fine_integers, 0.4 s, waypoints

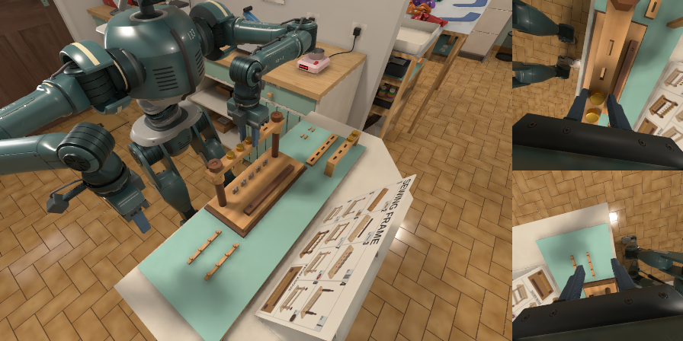R 373 -370 242, 0 0 -100, -100 0 0, 48. L 380 -1 222, 0 0 -100, 100 0 0, 36. Base. Camera 762 -433 712, -43 52 -74, 78 62 -2
37271,-37041,24206,-22191,22235,-32,4823,38008,-112,22189,22175,22240,69,3552,0,0,0

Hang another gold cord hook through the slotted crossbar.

37265,-37013,24241,-22190,22234,-32,4823,38295,453,24471,22305,22144,75,3957,-27,-16,-4
